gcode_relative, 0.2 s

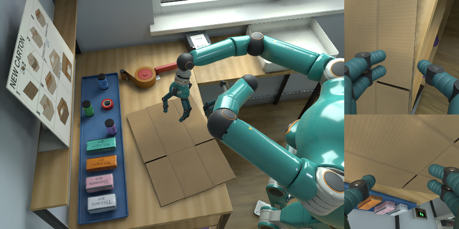R 624 -10 122, 3 46 -89, -98 19 7, 70, tips 0 -44 146, 12 43 146, -12 43 146. L 479 -94 108, 48 10 -87, -64 -64 -43, 41, tips 0 30 146, 12 -29 147, -12 -29 147. Base. Camera 322 666 1144, 25 -53 -81, -92 -40 -2

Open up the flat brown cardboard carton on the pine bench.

T1 G91 G1 X2.9 Y23.5 Z-35.7 A-0.1 B0.2 C-0.4 S69.8
T2 G91 G1 X11.3 Y-5.1 Z-33.9 A-1.4 B1.5 C-0.5 S41.3
